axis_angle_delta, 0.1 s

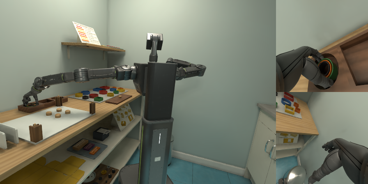R 406 -286 226, 0 0 -100, 100 0 0, 81, tips 13 -10 103, 18 89 104, 3 90 105, -11 90 102, -24 88 86. L 207 870 39, 0 1 -100, -33 -94 -1, 61, tips 13 0 104, 19 -73 105, 5 -73 105, -9 -36 47, -18 -35 43. Base. Camera -1004 483 406, 92 -33 -22, -32 -95 6

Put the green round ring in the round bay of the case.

right position: 0.0 0.0 0.0; rotation: 0.72 -0.69 0.03 0.1
left position: 0.0 0.0 0.1; gripper: 6.5; thumb: -0.1 0.0 0.0; index: 0.1 -0.6 0.0; middle: 0.1 -0.6 0.0; ring: 0.0 0.2 0.6; little: 0.0 0.2 0.5
base: 0.0 0.0 0.0
